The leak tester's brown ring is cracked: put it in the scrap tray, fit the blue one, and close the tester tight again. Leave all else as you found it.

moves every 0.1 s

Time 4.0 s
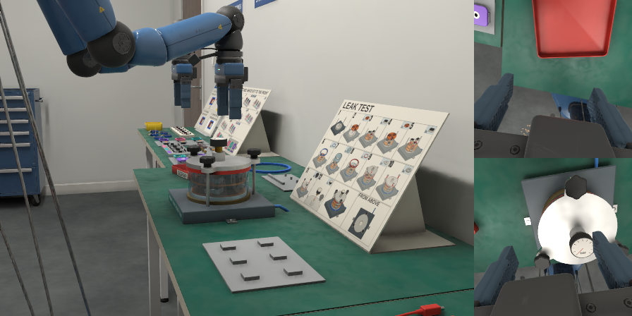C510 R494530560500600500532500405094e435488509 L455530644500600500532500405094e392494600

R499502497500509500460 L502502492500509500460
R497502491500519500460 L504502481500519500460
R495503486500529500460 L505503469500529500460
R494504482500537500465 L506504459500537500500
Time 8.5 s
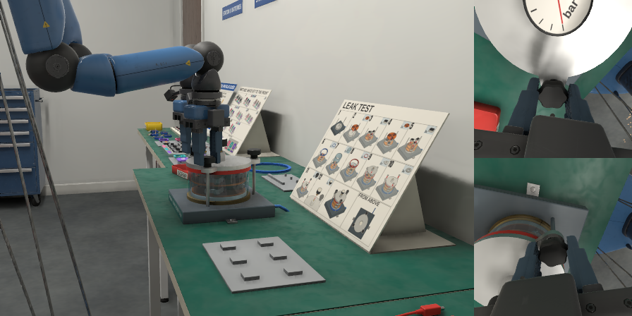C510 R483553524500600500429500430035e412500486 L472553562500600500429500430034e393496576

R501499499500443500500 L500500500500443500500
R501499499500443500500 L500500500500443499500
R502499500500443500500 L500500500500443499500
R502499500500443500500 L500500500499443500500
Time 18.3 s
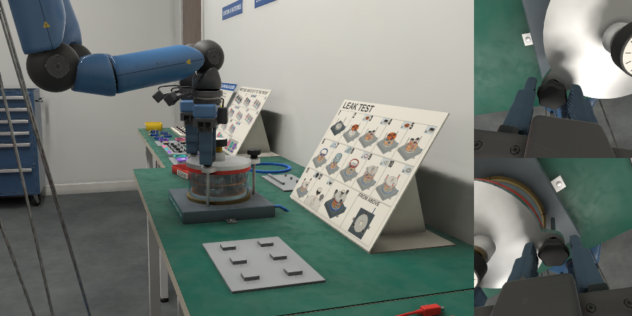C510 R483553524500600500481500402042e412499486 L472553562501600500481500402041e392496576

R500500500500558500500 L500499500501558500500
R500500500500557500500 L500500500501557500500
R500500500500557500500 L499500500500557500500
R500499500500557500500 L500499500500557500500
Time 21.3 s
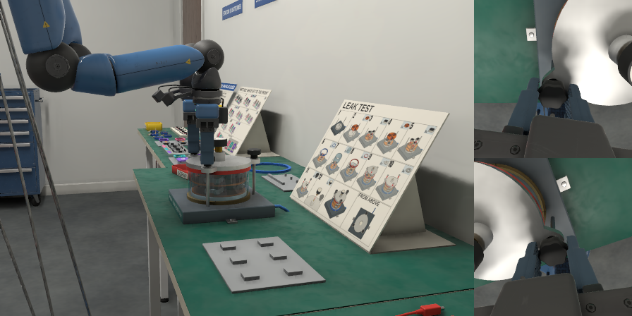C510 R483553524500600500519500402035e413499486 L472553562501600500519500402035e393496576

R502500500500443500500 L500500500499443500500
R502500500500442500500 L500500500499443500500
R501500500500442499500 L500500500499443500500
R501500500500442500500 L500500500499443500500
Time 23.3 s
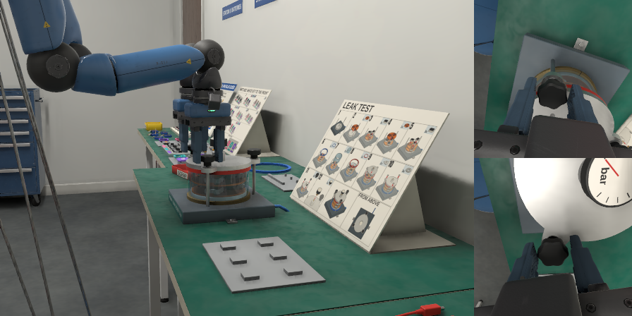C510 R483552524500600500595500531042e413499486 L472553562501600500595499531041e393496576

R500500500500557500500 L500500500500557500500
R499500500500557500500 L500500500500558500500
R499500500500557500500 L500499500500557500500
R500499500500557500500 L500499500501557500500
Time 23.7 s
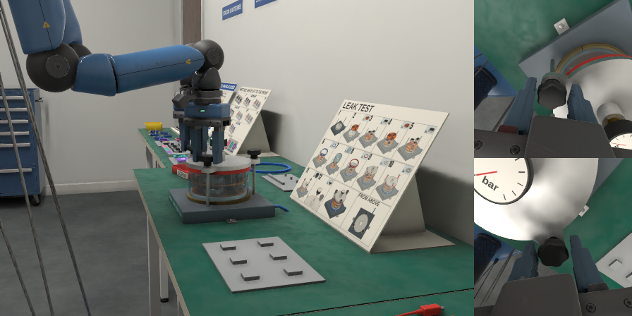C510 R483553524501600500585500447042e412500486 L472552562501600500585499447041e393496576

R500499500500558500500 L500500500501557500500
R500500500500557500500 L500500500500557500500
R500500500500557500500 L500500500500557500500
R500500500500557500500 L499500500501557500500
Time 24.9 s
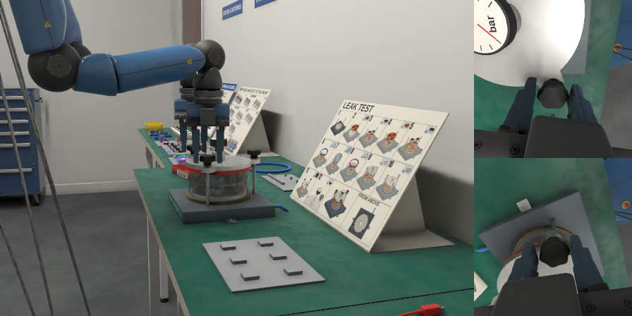C510 R483553524500600500400500504042e413499486 L472553562501600500400501504041e393496576

R499499500500557499500 L500499500501557500500
R500499500500557500500 L499499500500557500500
R500500500500554500482 L499500500500553500483
R500500500500533500500 L500500500500533500500
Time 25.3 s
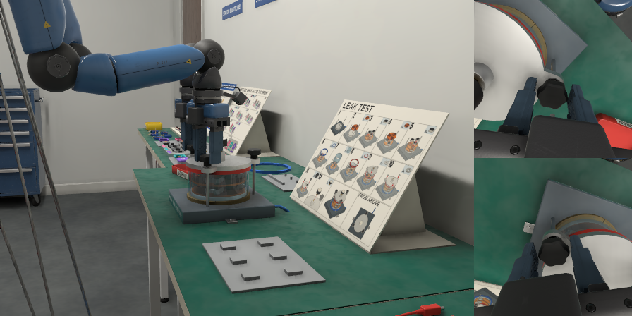C510 R483552524500600500434500575042e413499486 L472553562500600500433500574041e393496576

R500500500500511500500
hold
hold
L500500500500500500500
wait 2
R500500500500475500500 L500500500500476500500
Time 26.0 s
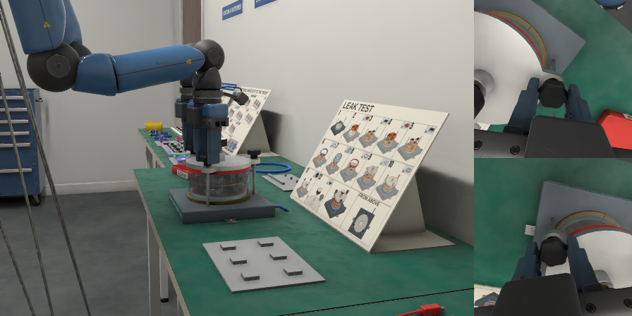C510 R483552524500600500433500574035e413499486 L472553562500600500433500574035e393496576

R500499500500451500500 L500500500500452500500
R500499500500444500500 L500500500500444500500
R500499500500443500500 L500500500500443500500
R500499500500443500500 L500500500500443500500
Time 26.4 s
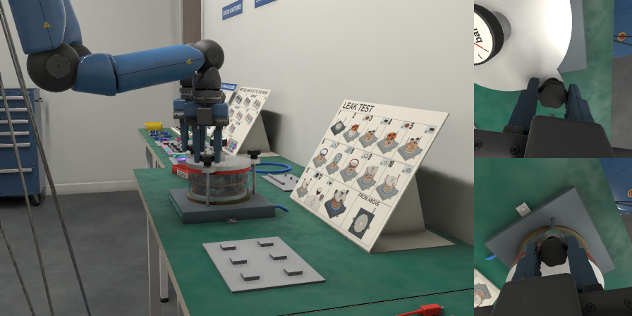C510 R483552524500600500400500498035e413499486 L472552562500600500400500498035e393496576

R500499500500443500500 L500500500500443500500
R500499500500443500500 L500500500500442500500
R500499500500443500500 L500500500499442500500
R501499500500443500500 L500500500499443499500
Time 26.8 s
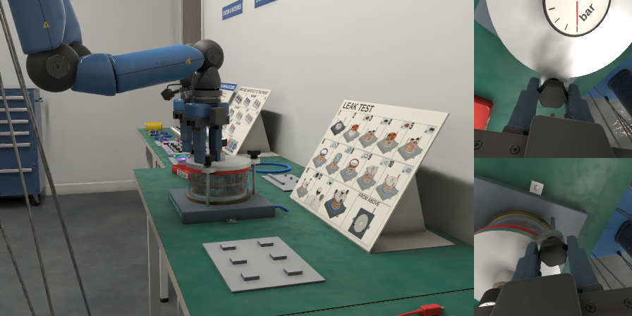C510 R483552524501600500437500422035e412499486 L472552562500600500438500422035e393496576

R501499500500443500500 L500500500500443500500
R501499500500442500500 L501500500500443500500
R501499500500442500500 L501500500500443500500
R501499500500443500500 L501500500499443500500
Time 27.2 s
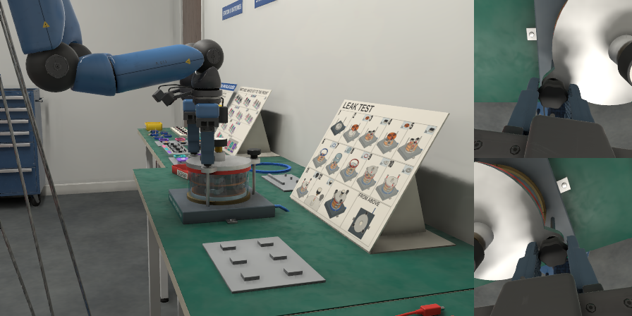C510 R483552524501600500520500402035e412499486 L472552562500600500520500402035e393496576

R501499500500443500500 L501500500499443499500
R501499500500443500500 L500500500499443499500
R501499500500443500500 L500500500499443499500
R500499500500443500500 L500500500499443499500
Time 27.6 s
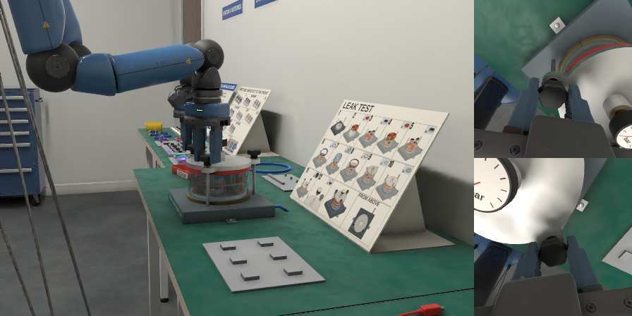C510 R483552524500600500588500452035e412500486 L472552562500600501588500452035e393496576

R500499500500443500500 L500500500499443499500
R500499500500443500500 L500500500499442499500
R500499500500443500500 L500500500499443499500
R500499500500443500500 L500500500500443499500
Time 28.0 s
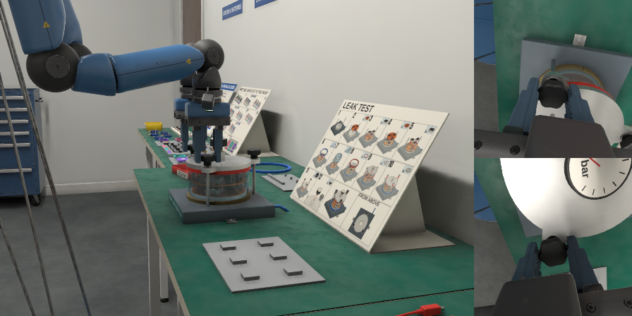C510 R483552524500600500593500536035e413499486 L472552562500600500593500536035e393496576

R500499500500443500500 L500500500500443499500
R500499500500443500500 L500500500500443499500
R500499500500447500510 L500500500500447499510
R500500500500467500506 L500500500500467499506
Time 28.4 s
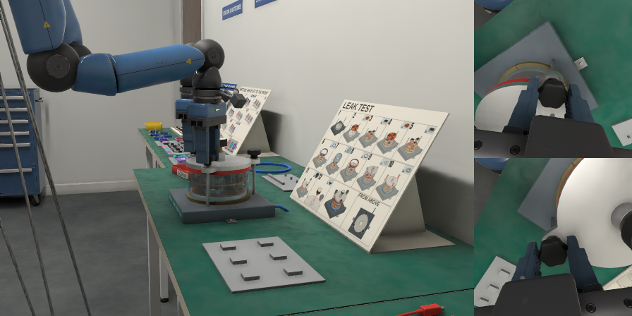C510 R483552524500600500539500592035e413499486 L472552562500600500539500592035e393496576

R500500500500488500500 L500500500500488500500
hold
R500500500500504500500 L500500500500504500500
R500499500500524500500 L500500500501524499500
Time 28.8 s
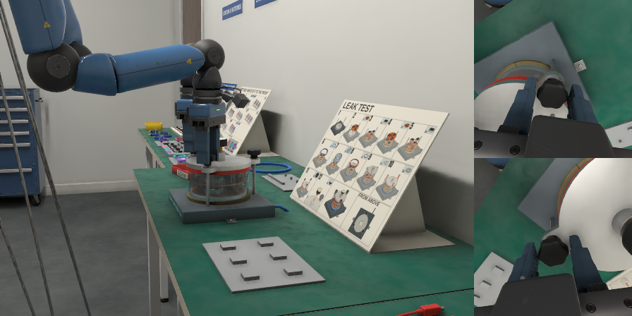C510 R483552524500600500541500591041e413499486 L472552562500600500541500591041e393496576

R500499500500546500500 L500499500501546499500
R499500500500555500500 L499499500500555500500
R499500500500557500500 L500499500500557500500
R500500500500557500500 L500500500500557500500
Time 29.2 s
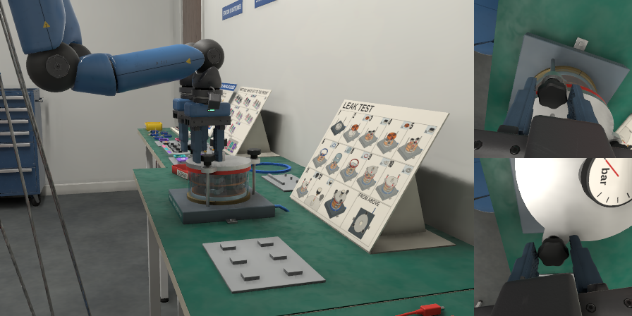C510 R483552524500600500595500531041e413499486 L472552562501600500595499531041e393496576

R500500500500557500500 L500500500501557500500
R500500500500557500500 L500500500501557500500
R500500500500557500500 L500500500500557500500
R500499500500557501500 L500500500500557500500
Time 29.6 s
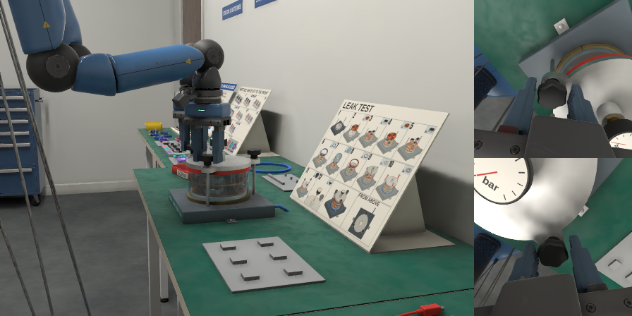C510 R483552524501600500585500447041e412499486 L472552562501600500585499447041e393496576

R499499500500557501500 L500499500501557500500
R500500500500557500500 L500499500501557500500
R500500500500558500500 L500500500500558501500
R500500500500558500500 L500500500500557501500
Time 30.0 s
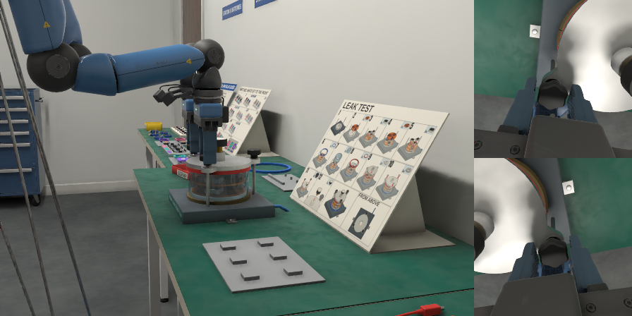C510 R483552524500600500513500401041e413499486 L472552562500600500513500401041e393496576

R500500500500557500500 L500500500500557500500
R500500500500557500500 L499500500501557500500
R499499500500557500500 L499500500501557500500
R499499500500556500500 L500499500500557500500
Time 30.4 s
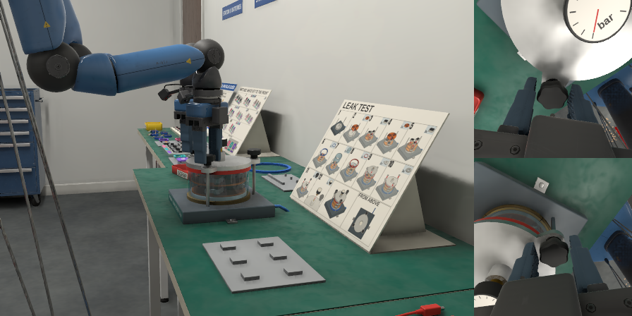C510 R483552524500600500433500426041e413499486 L472552562500600500433500426041e393496576

R500500500500557500500 L500499500500557500500
R500500500500557500500 L500500500500557500500
R500500500500557500500 L500500500500557500500
R500500500500558500500 L500500500500557500500
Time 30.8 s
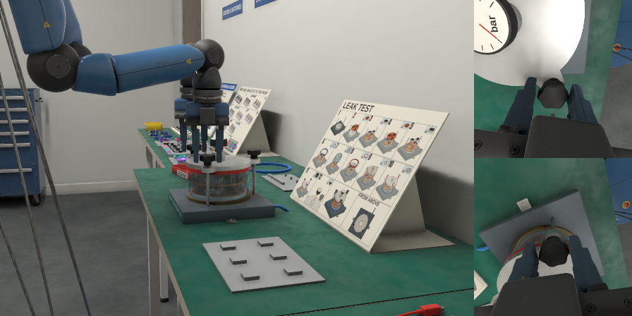C510 R483552524500600500400500504041e413499486 L472552562500600500400500504041e393496576

R500500500500557500500 L500500500501557500500
R500499500500557500500 L499500500501558499500
R500499500500553500483 L499499500500554500483
R500499500500533500500 L500499500500533500500
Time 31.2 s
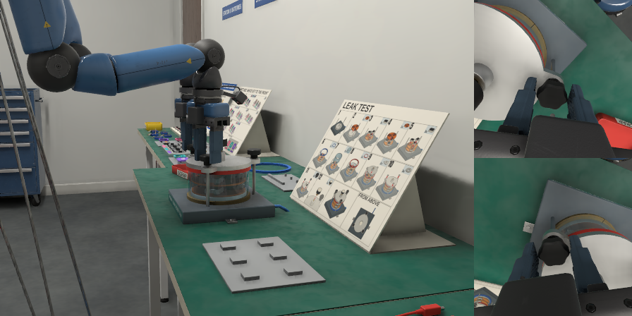C510 R483552524500600500433500574041e413499486 L472552562500600500433500575041e393496576

R500500500500511500500
hold
hold
hold
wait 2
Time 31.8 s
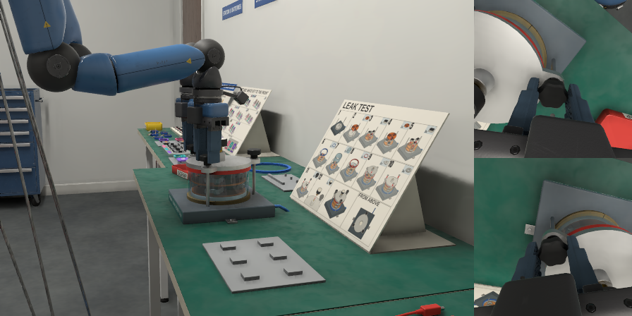C510 R483552524500600500436500577035e413499486 L472552562501600500436500577035e393496576

R500500499500476500500 L500500500500476500500
R500500499500451500500 L500500500500452500500
R500500499500443500500 L500500500500443500500
R500500499500443500500 L500500500499443500500
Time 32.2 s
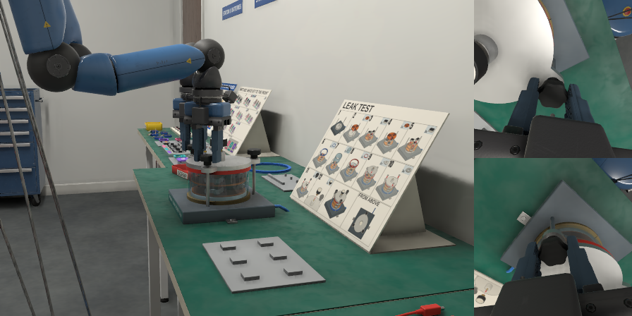C510 R483552524500600500404500529035e413499486 L472552562501600500404500529035e393496576

R500500499500443500500 L500500500499443500500
R500500499500443500500 L500500500500443500500
R500500499500443500500 L500500500500443500500
R501500499500442500500 L500500500499443500500
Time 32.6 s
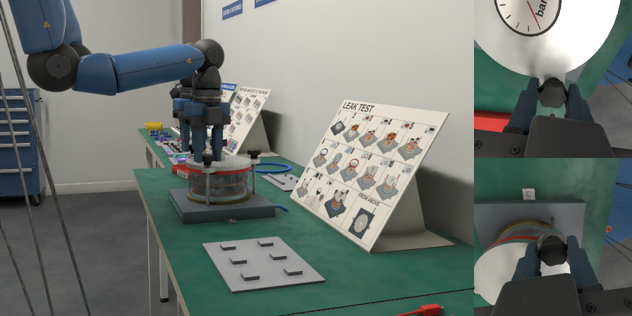C510 R483552524500600500416500446035e413499486 L472552562500600500416500446035e393496576

R501500499500442500500 L500500500500443500500
R501500499500443500500 L501500500500443500500
R501500499500443500500 L501500500499443500500
R501500500500442500500 L501500500500442500500
